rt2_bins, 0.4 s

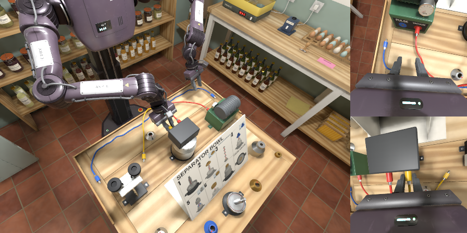R 568 -19 167, 38 14 -91, -1 -99 -15, 19. L 448 299 132, 44 9 -90, 11 -99 -4, 36. Base. Camera 851 -305 867, -37 41 -83, 67 74 7

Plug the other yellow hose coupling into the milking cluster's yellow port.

0 127 128 130 128 128 128 171 127 128 128 128 128 128 171 128 128 128
